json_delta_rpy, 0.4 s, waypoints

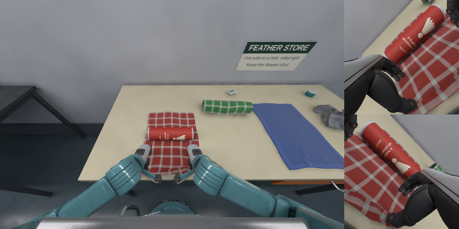R 326 -82 849, 1 0 -100, 100 0 1, 56, tips 15 11 125, 21 82 125, 4 82 125. L 325 109 850, 0 0 -100, -100 -1 0, 57, tips 15 -11 124, 21 -83 126, 4 -83 125. Base. Head 0 49. Camera 142 0 1372, 66 0 -75, 0 -100 0

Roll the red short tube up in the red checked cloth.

{"right": {"position": {"x": -2.6, "y": -0.1, "z": -15.4}, "rotation": {"roll": 0.0, "pitch": 0.5, "yaw": 0.5}, "grip": 0.50, "thumb": {"thumb_x": 0.1, "thumb_y": 5.1, "thumb_z": 0.0}, "index": {"index_x": 0.0, "index_y": -4.6, "index_z": 0.0}, "middle": {"middle_x": -0.2, "middle_y": -2.5, "middle_z": 0.0}}, "left": {"position": {"x": -7.9, "y": 0.7, "z": -15.6}, "rotation": {"roll": 0.1, "pitch": 0.5, "yaw": 0.0}, "grip": 0.50, "thumb": {"thumb_x": 0.1, "thumb_y": -5.7, "thumb_z": 0.0}, "index": {"index_x": 0.0, "index_y": 4.7, "index_z": 0.0}, "middle": {"middle_x": 0.0, "middle_y": 2.9, "middle_z": 0.0}}, "base": {"forward": 0.0, "left": -0.2, "turn_left": 0.0}}
